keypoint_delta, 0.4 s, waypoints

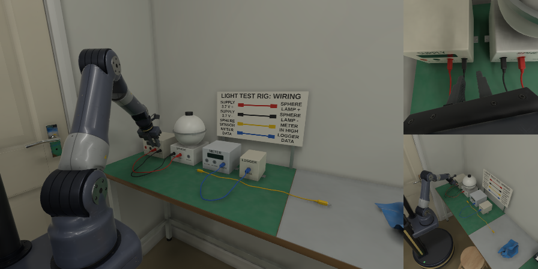R -261 306 1002, 16 86 48, 96 -3 -28, 26. Base. Camera 412, 0 24 97, 100 2 0

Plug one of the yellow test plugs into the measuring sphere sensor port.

R658503419448502485459497529 B500500500
